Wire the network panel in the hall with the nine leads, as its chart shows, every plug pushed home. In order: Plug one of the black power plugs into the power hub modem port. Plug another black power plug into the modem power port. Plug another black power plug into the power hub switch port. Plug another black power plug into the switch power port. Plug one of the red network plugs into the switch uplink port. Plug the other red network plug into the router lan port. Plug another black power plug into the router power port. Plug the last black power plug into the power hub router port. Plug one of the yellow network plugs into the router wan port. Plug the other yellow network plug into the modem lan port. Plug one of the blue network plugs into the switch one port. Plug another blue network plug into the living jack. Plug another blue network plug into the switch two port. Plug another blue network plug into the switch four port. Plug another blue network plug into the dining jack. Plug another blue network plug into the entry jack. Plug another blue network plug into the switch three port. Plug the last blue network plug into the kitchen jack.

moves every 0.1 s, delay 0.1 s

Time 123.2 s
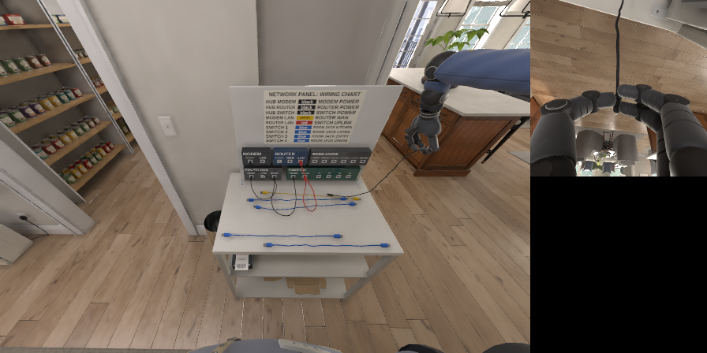C542 R673612425537593506486500599002t500485660i515507661m485512661e661513316 E500542

R456466504e472466515
R454468504t500518488i500486491m500484491e471468515
R453469505500500500500e470471515
R452470506e469473515
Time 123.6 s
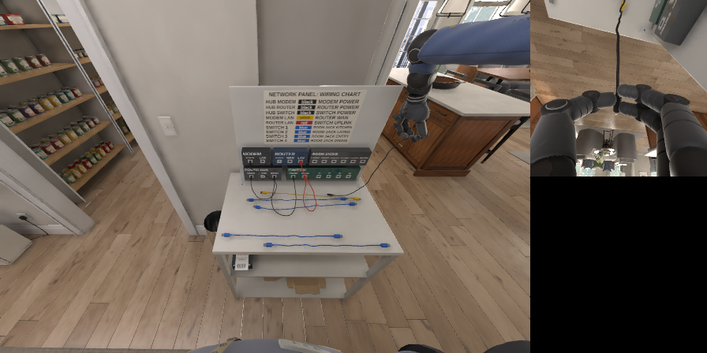C542 R654598427537593506486499599002t500485660i515507661m485512661e650497320 E500542

R452472505t500519487i500485490m500483490e468476516
R450473505499499500500e467477516
R450475505t500520486i500484489m500482489e467480516
R450477506e466481516
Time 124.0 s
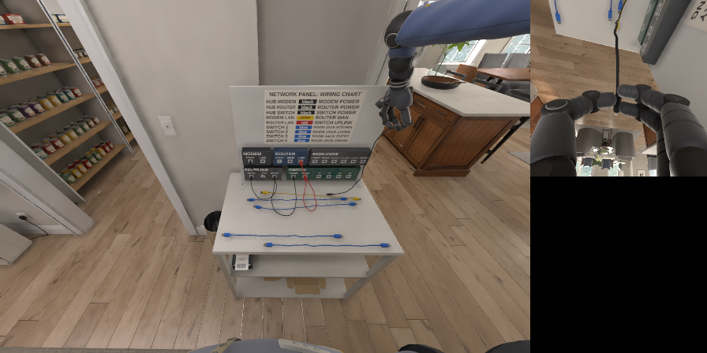C542 R636588430538592506485500599002t500485660i515507661m485512661e640488324 E500542

R449479505e465482515
R450481505t500521485i500483488m500481488e464483514
R451483505500499500500e459479512
R458486504e464484510
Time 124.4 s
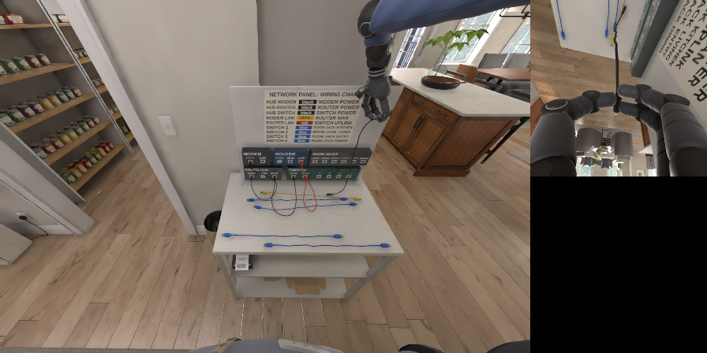C542 R614580433538592506485500599002t500485660i515507661m485512661e624478329 E500542

R467489502e476493509
R483494500
hold
hold
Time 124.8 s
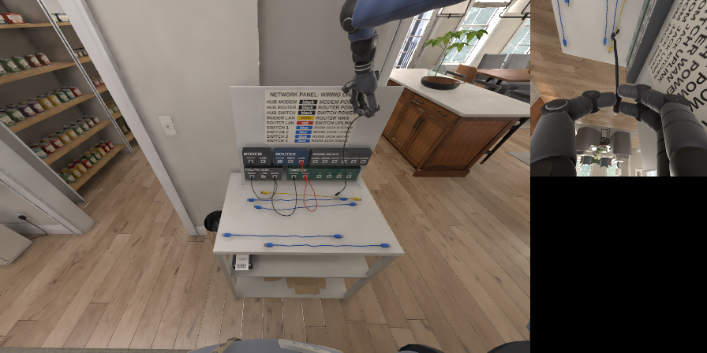C542 R604577434538592506484500599002t500485660i515507661m485512661e614472332 E500542

hold
R497498499
hold
R496498498
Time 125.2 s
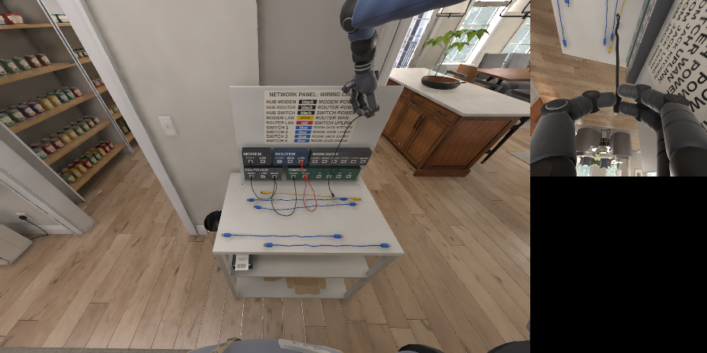C542 R603577434537593506484500599002t500485660i515507661m485512661e613472332 E500542

R497498498
hold
hold
hold
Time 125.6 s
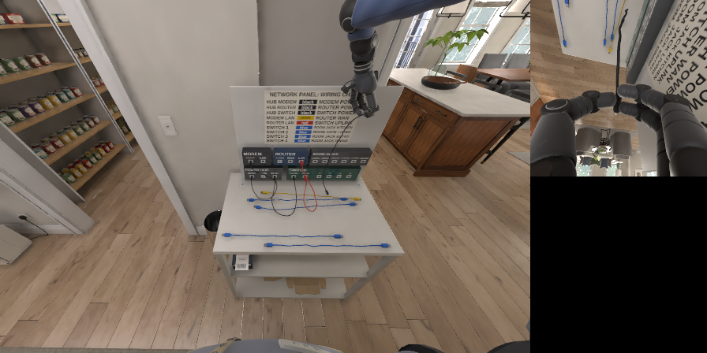C542 R603577434537593506484500599002t500485660i515507661m485512661e613472332 E500542

hold
hold
hold
hold
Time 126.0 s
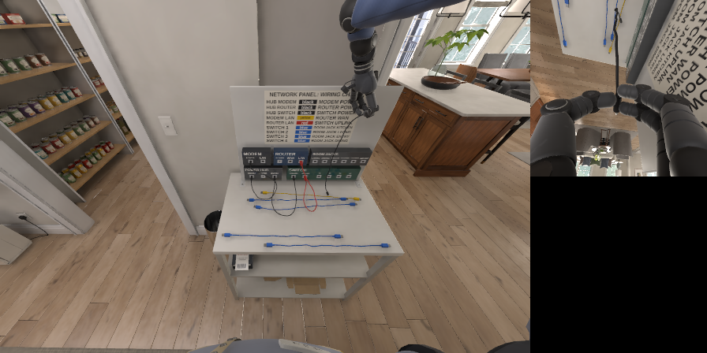C542 R603577434537593506484500599002t500485660i515507661m485512661e613472332 E500542

hold
hold
hold
hold
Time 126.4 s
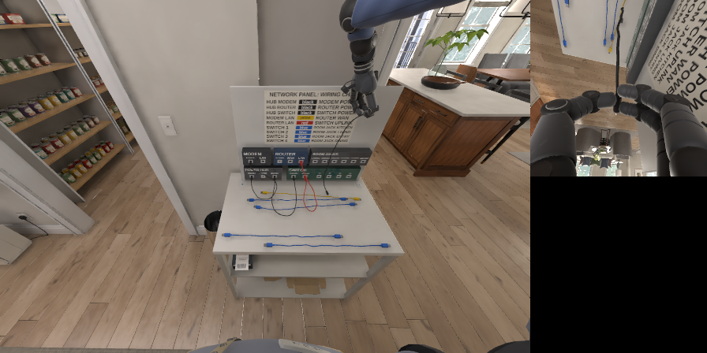C542 R603577434537593506484500599002t500485660i515507661m485512661e613472332 E500542

hold
hold
hold
hold
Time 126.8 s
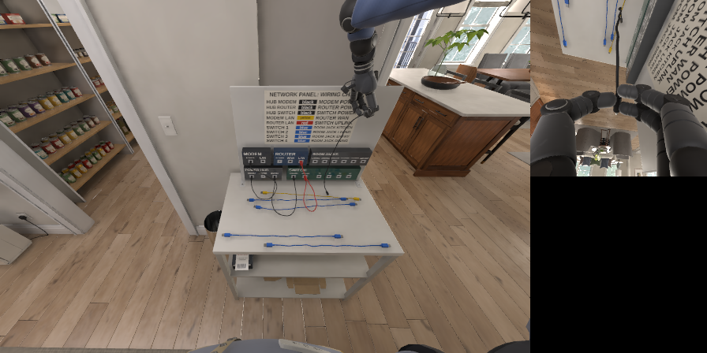C542 R603577434537593506484500599002t500485660i515507661m485512661e613472332 E500542

R490480484500496500500
R481465470500492501500e507478475
R474465460501491501500e500467468
R472476458500491500500e498472472
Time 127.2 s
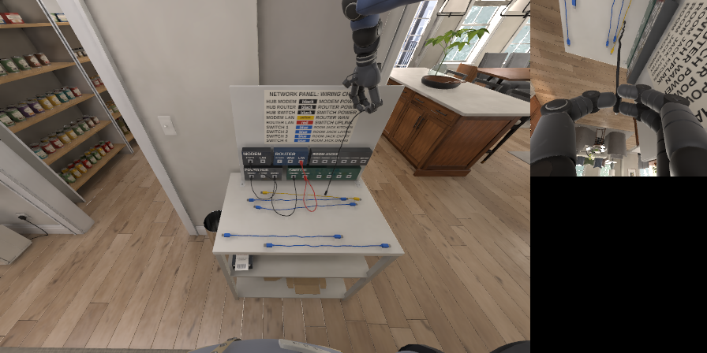C542 R598569426536593509477500597002t500485660i515507661m485512661e615467325 E500542

R474480466499493500500e500482481
R479480476499495501500e499486484
R483479480499496501500e491479481
R482479477499496500500e488478479
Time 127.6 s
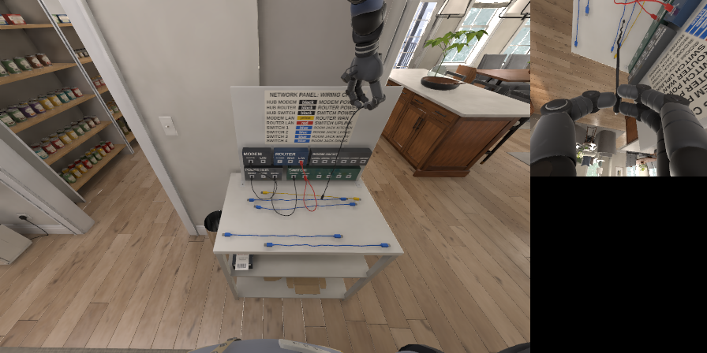C542 R588560414535593513467499595002t500485660i515507661m485512661e615456315 E500542

R473484468499494500500e495483480
R464492460499492500500e502490483
R460497460500492500500e501492487
R458499464499492501500e497493492
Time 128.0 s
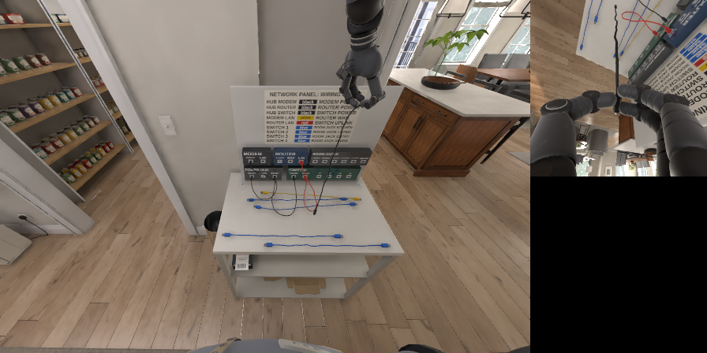C542 R574555398535592517457500590002t500485660i515507661m485512661e612446303 E500542

R455499472499492501500e492494497
R452500477499491501500e487494501
R450500483499491501500e482495504
R448498488499492501500e478495508
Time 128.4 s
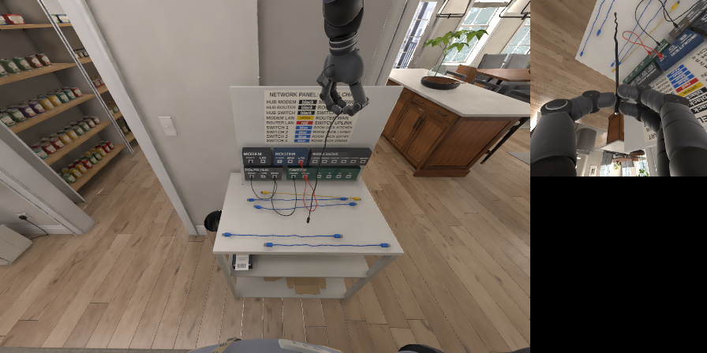C542 R557556389532592521446500584002t500485660i515507661m485512661e607443302 E500542

R446498494499492501500e473497513
R447499500500492501500e472498515
R454500503500493501500e475500514
R463499504500494501500e480501511
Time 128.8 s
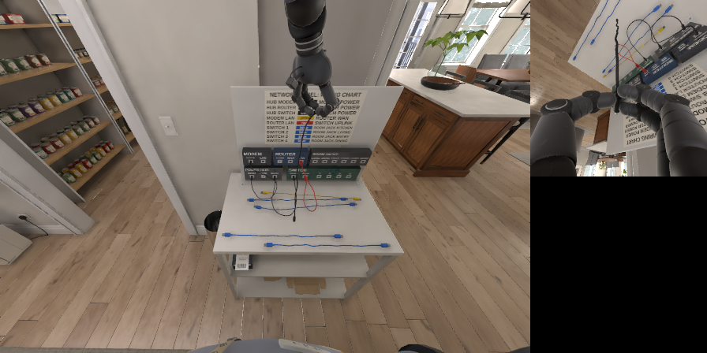C542 R535556387530592524437500578002t500485660i515507661m485512661e595440305 E500542

R469499503500495501500
R470498503500495501500
R469499504500496500500
R467499505500496500500e477501510
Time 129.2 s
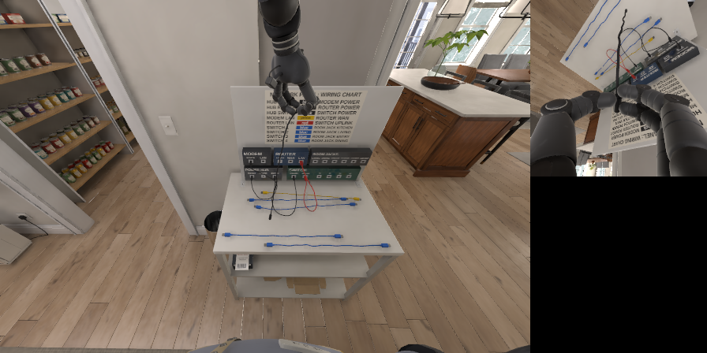C542 R520556390527593526431500572002t500485660i515507661m485512661e583440311 E500542

R466499505500495500500e477501508
R466499504500495500500e479502509
R467503504500496501500e479504511
R466508503501496501500
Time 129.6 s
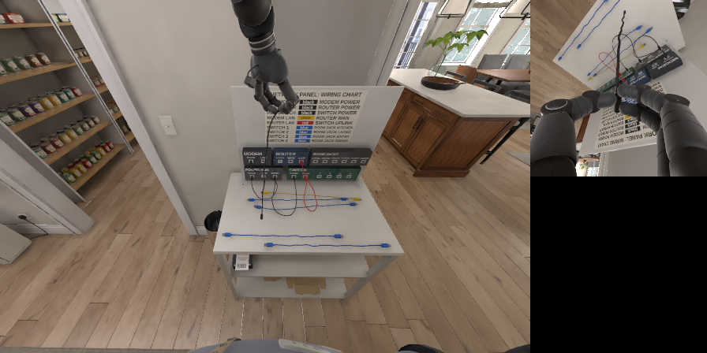C542 R506556392526593527426501568002t500485660i515507661m485512661e572440314 E500542

R466510503501495500500
R465510503500495500500
R464511501500496501500e475508513
R463512500500496501500e474508511
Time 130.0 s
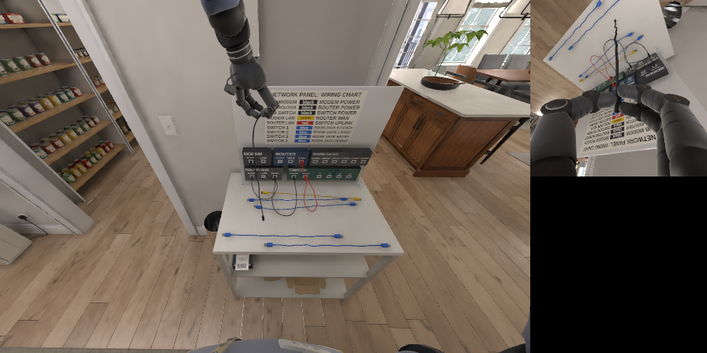C542 R493561394524593529423501563002t500485660i515507661m485512661e564442318 E500542

R463511498501495500500
R467513500501495500500
R487517508
R509522516e510519523
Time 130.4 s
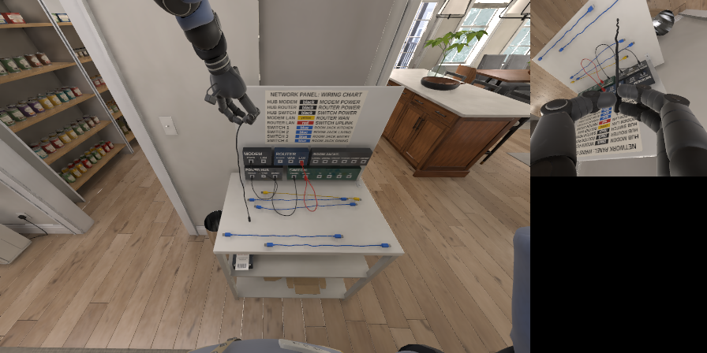C542 R480568396523592531419501558002t500485660i515507661m485512661e552447324 E500542

R523527522
R526532523
R524535521
R520537517e512522522
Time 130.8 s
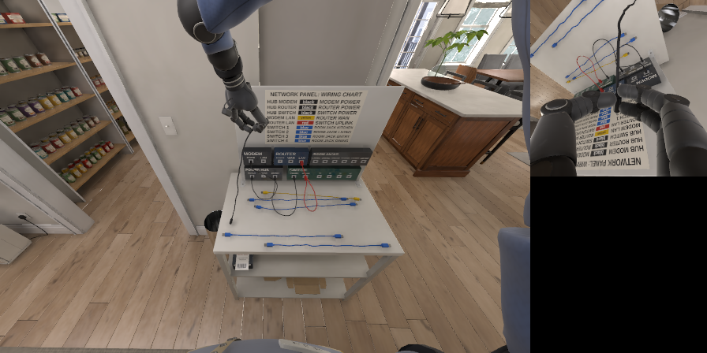C542 R490582406522593530419500558002t500485660i515507661m485512661e559456333 E500542

R517539514e509523521
R517541513500499500500e510524522
R518542513498495502500e519526522
R518542514497490503500e534536526
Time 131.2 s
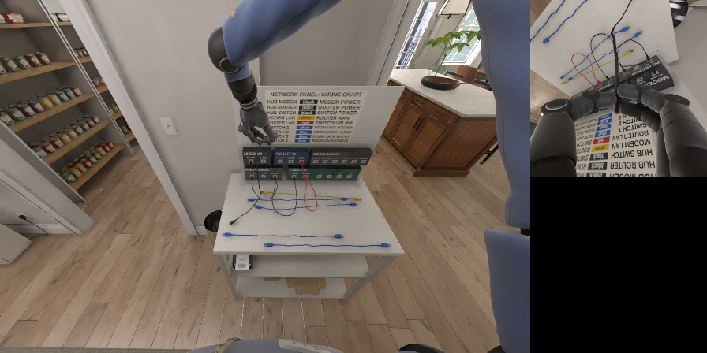C542 R498600413520593529417501556002t500485660i515507661m485512661e564465342 E500542

R519542514496487504500e544544528
R520543514494486504500
R518541514494486504500
R515538512495487503500e531538517
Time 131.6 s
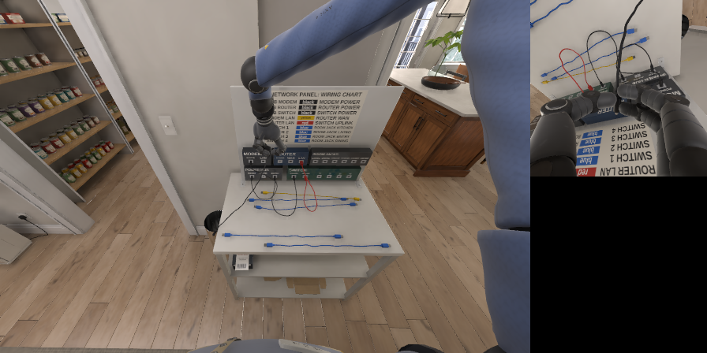C542 R506620419510597524408500538002t500485660i515507661m485512661e579482351 E500542

R508522507497492502500
R502506501499497501500
hold
hold
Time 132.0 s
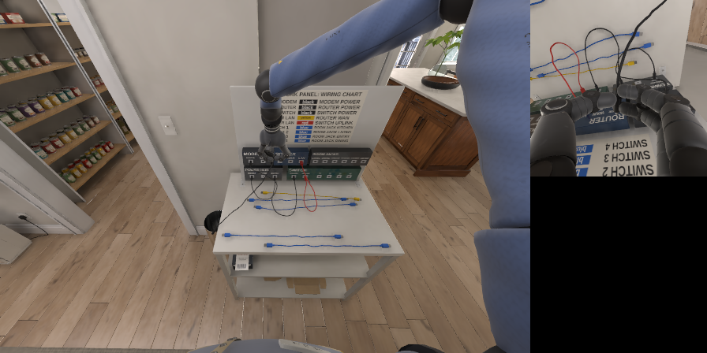C542 R509626421506597522405499531002t500485660i515507661m485512661e585488354 E500542

hold
hold
R500500500
R501500499
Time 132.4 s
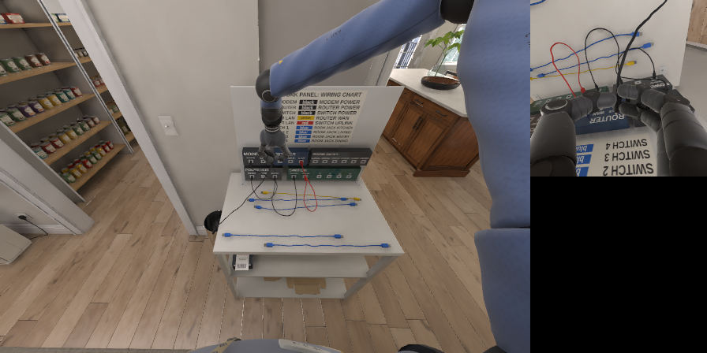C542 R509626421506597522405499531002t500485660i515507661m485512661e585488354 E500542

R501499499
hold
hold
hold
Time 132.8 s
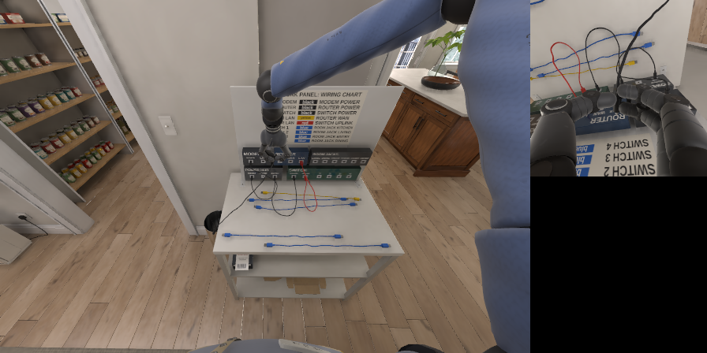C542 R509626422506597522405499531002t500485660i515507661m485512661e586488354 E500542

hold
hold
hold
hold
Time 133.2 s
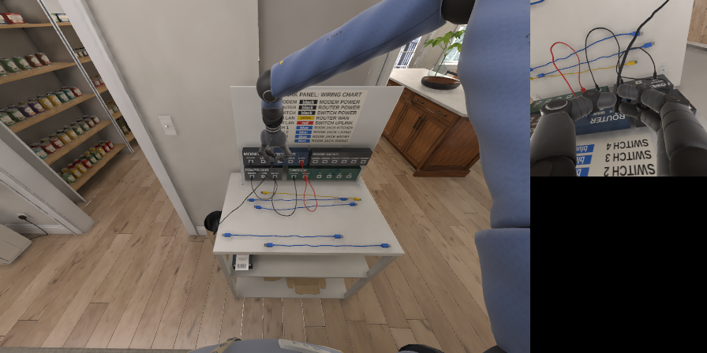C542 R510626422506597522405499531002t500485660i515507661m485512661e586488354 E500542

hold
R506517505497494501500e518529510
R514535512495488502500e526545515
R521545516493486502500e522545515
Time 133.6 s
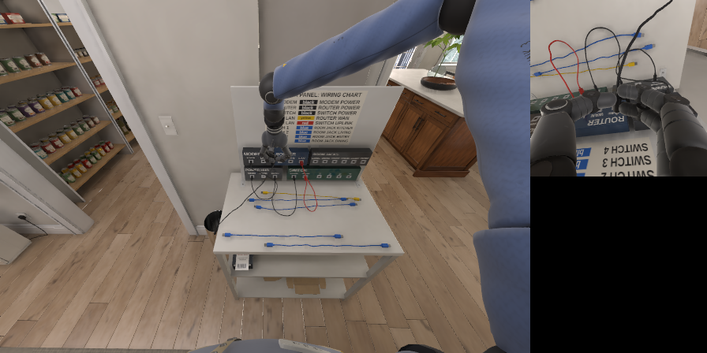C542 R513633424503598519403499523002t500485660i515507661m485512661e592497358 E500542

R518542517493486502500e519546514
R513536518494487502500e514548514
R510530520495488501500e509547513
R505519518497492501500e501533510
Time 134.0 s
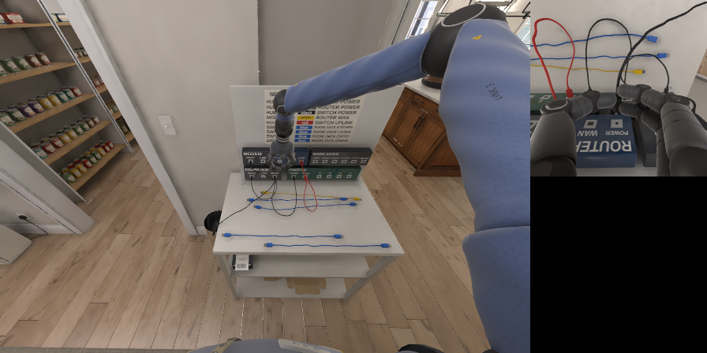C542 R519649432498600509400498504002t500485660i515507661m485512661e596515362 E500542

R501512515499496500500
R499504508
R499500501
R500498499
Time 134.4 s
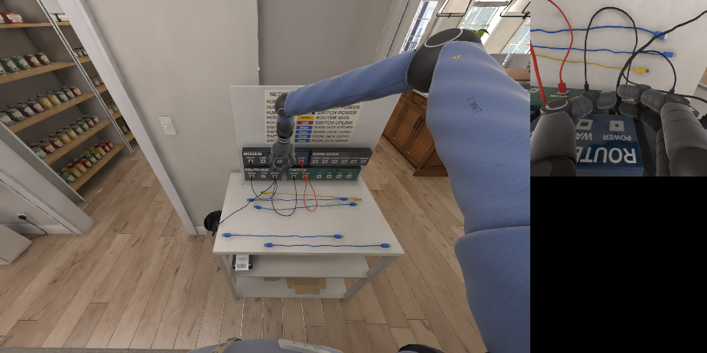C542 R520653437498600507400498500002t500485660i515507661m485512661e595520364 E500542

hold
hold
hold
hold
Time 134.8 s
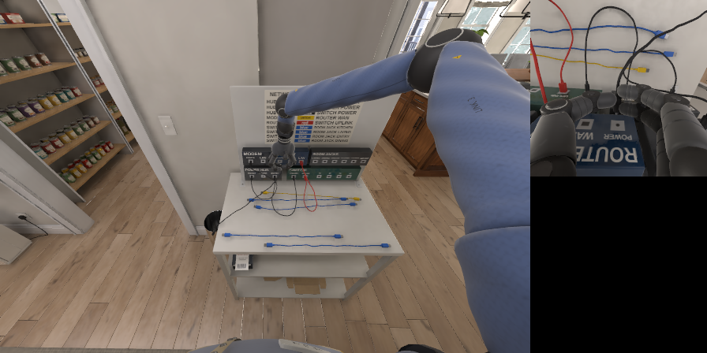C542 R520653437498600508400498500002t500485660i515507661m485512661e595520364 E500542

hold
R497498505503500500500
R496498511505501500500
R497498512
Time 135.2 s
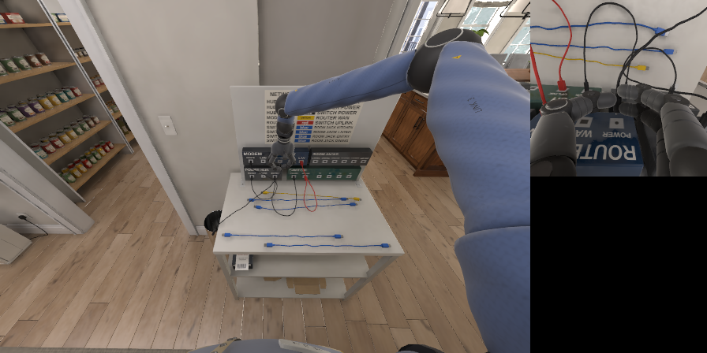C542 R519653440498599511400497501002t500485660i515507661m485512661e595520364 E500542

R498498510501500500500
R499498509
R500499508
R499498504
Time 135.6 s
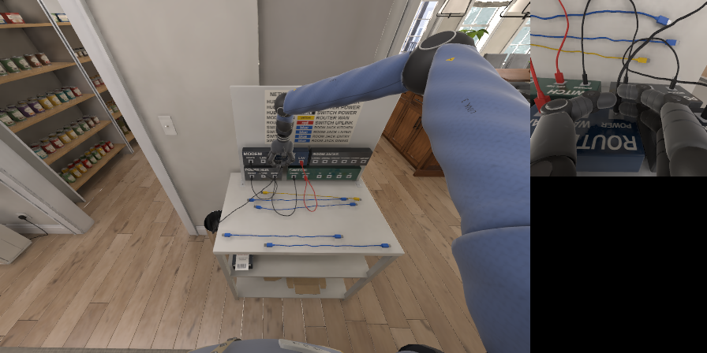C542 R519653443497599512400497501002t500485660i515507661m485512661e594521365 E500542

R499498502
hold
hold
hold
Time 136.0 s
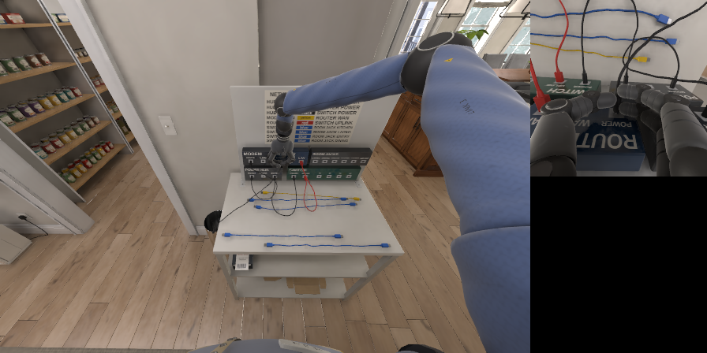C542 R519653444497599512400497501002t500485660i515507661m485512661e593521365 E500542

hold
hold
R499498503
R499498505
